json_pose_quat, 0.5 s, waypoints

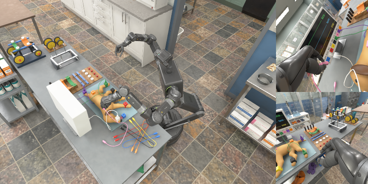R 502 -303 253, 23 63 -74, 94 -34 0, 9, tips 14 30 124, 15 64 126, 6 43 74, -10 40 66, -21 39 60. L 662 312 252, 30 23 -93, -95 13 -28, 0, tips 15 -36 124, 16 -58 125, 7 -45 63, -10 -42 56, -22 -42 51. Base. Camera 583 1178 1446, -13 -63 -76, -99 15 5
{"right": {"position": [0.502, -0.303, 0.253], "rotation": [0.205, -0.764, -0.538, -0.293], "gripper": 0.009, "thumb": [0.014, 0.030, 0.124], "index": [0.015, 0.064, 0.126], "middle": [0.006, 0.043, 0.074], "ring": [-0.010, 0.040, 0.066], "little": [-0.021, 0.039, 0.060]}, "left": {"position": [0.662, 0.312, 0.252], "rotation": [0.193, -0.661, 0.725, -0.018], "gripper": 0.000, "thumb": [0.015, -0.036, 0.124], "index": [0.016, -0.058, 0.125], "middle": [0.007, -0.045, 0.063], "ring": [-0.010, -0.042, 0.056], "little": [-0.022, -0.042, 0.051]}, "base": [0.000, 0.000, 0.000]}

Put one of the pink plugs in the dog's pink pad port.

{"right": {"position": [0.503, -0.303, 0.253], "thumb": [0.015, 0.030, 0.124], "index": [0.014, 0.064, 0.125], "middle": [0.006, 0.044, 0.074], "ring": [-0.010, 0.040, 0.065], "little": [-0.021, 0.039, 0.059]}, "left": {"position": [0.666, 0.218, 0.238], "rotation": [0.282, -0.544, 0.785, 0.085], "thumb": [0.018, -0.059, 0.114], "index": [0.021, -0.035, 0.114], "ring": [-0.011, -0.043, 0.056], "little": [-0.021, -0.042, 0.050]}, "base": [-0.001, 0.000, 0.000]}
